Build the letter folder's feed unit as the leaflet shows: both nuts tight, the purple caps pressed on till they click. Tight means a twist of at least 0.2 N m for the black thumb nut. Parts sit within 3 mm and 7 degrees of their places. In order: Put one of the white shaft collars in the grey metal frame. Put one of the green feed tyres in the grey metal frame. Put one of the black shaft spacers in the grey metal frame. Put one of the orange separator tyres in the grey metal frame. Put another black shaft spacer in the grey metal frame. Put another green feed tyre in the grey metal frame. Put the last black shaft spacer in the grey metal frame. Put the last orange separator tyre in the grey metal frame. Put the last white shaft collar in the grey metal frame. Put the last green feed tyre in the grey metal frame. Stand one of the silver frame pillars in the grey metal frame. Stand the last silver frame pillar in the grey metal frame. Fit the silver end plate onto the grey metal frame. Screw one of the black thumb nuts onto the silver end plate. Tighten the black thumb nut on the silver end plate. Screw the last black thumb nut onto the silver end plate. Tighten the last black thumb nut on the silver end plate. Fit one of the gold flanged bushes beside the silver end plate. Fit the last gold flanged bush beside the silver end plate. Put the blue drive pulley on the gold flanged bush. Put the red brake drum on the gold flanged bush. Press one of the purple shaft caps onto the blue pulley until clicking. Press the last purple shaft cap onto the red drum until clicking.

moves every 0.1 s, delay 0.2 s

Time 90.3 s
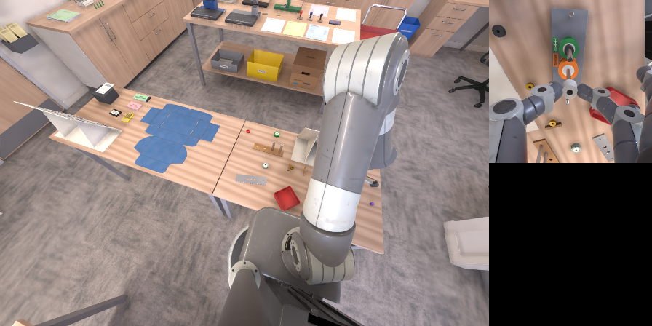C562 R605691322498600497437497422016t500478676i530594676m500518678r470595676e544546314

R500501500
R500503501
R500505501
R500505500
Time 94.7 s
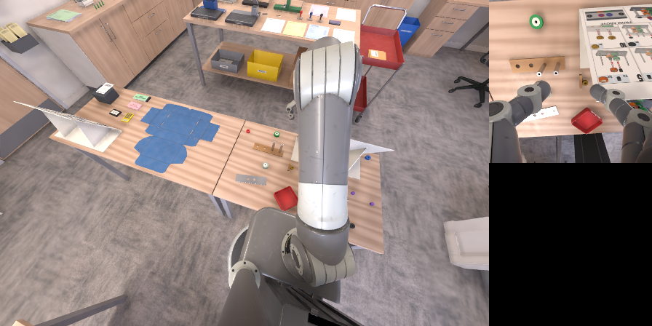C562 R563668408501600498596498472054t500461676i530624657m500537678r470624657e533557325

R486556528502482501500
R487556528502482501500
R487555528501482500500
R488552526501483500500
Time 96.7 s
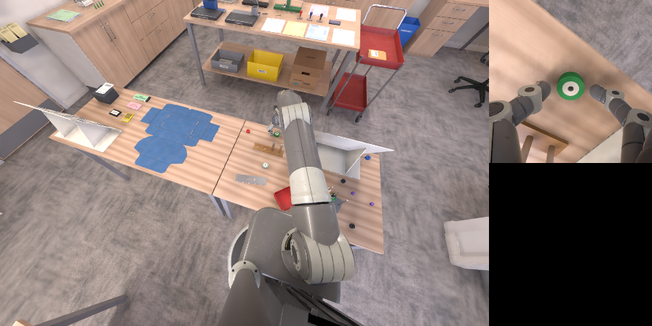C562 R552726431500600499597500524048t500463676i530624657m500534678r470624657e538607347

R500501500t500505500m500495500
Rt500503499m500495499
Rt500512497i500495504m500483495r500495504
R500499500t500518495i500493506m500474491r500493506
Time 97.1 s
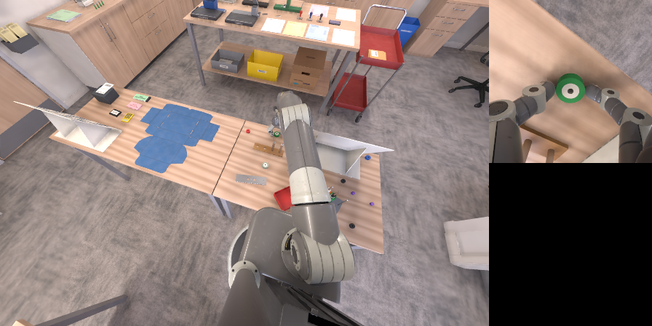C562 R552727431500600500597500524038t500468676i530624657m500529678r470624657e538608347

R500493500t500517495i500492506m500477492r500492506
R500486500t500515496i500492506m500479493r500492506
R500474500t500513496i500492506m500482494r500492506
R500464499t500511497i500492505m500484495r500492505
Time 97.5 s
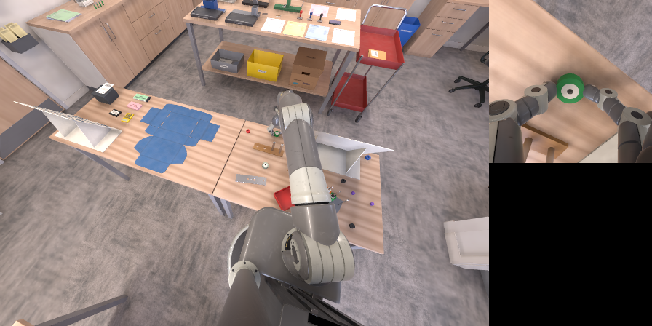C562 R552723431500600500597500524033t500470675i530614665m500527677r470615665e538605346

R501453498500501500500t500509497i500492505m500486496r500492505
R502446495499503500500t500508498i500492505m500488497r500492505
R508443485499509500500i500492505m500489497r500492505
R514444474499516500500t500507498i500492505r500492505
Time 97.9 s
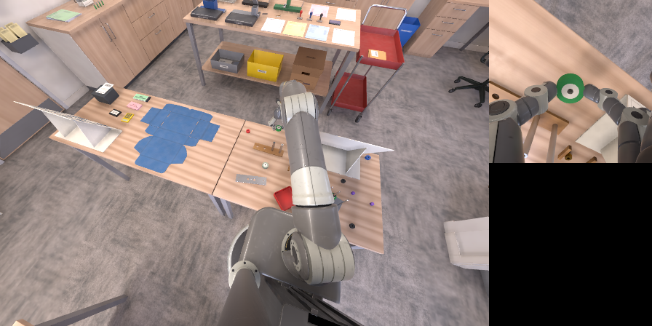C562 R552705430500600500598500521034t500470675i530606671m500527678r470606670e537590343

R517445469499519500500i500493503m500490497r500493504
R516446469499519500500t500506499
R516446469499519500500i500497501m500491498r500498501
R517447468499520500500i500498501
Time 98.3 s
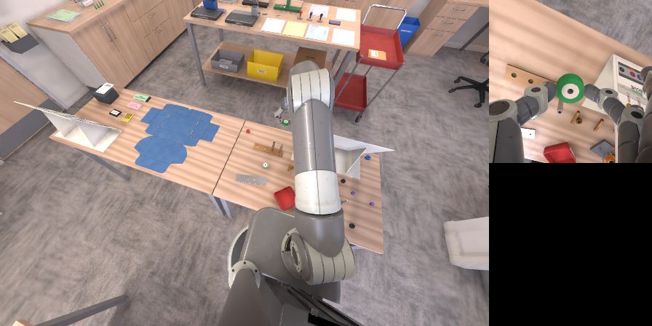C562 R560677416500600501600500491035t500470676i530596675m500527678r470597676e535567332

R520455463498523500500r500499500
R523467456498527500500t500505499m500492498
R527481450498531500500t500504499i500502499m500493498
R530492445499534499500t500503499i500505498m500494498r500503498
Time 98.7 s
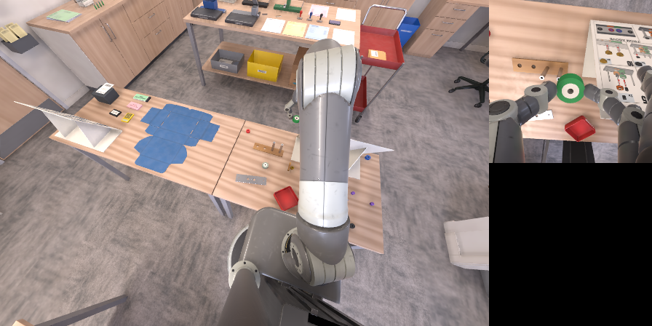C562 R569660398500600501589500455035t500470676i530595676m500528678r470596676e534549318

R531501444499535499500i500507496m500495499r500506497
R530506444498535500500t500503499i500508496r500508496
R529514446498534500500t500504499m500494498
R529522447499533500500i500502499m500493498r500502499
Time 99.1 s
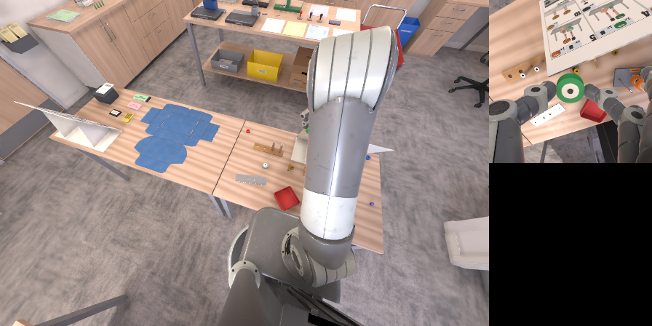C562 R582661374500600500554500416036t500469676i530603672m500528678r470603673e534540306

R528525448499533500500t500505499
R528525448499532500500i500498501m500492498r500498501
R528525448499532499500i500497501r500497501
R528525448499532499500i500497502
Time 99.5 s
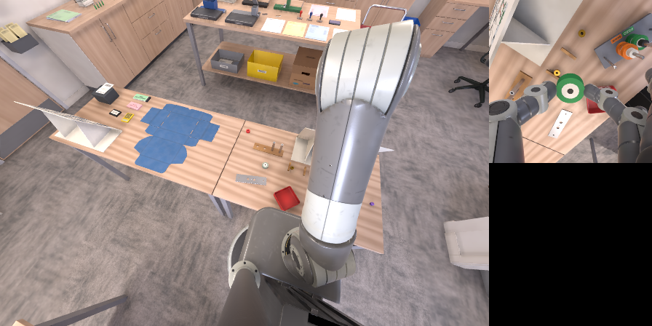C562 R595672351499600499506499400035t500469676i530603672m500528678r470603672e537538304

R528524448499532500500r500498501
R527524448499532500500
R526523452499530499500
R523521458499526499500i500501499m500493498r500501500
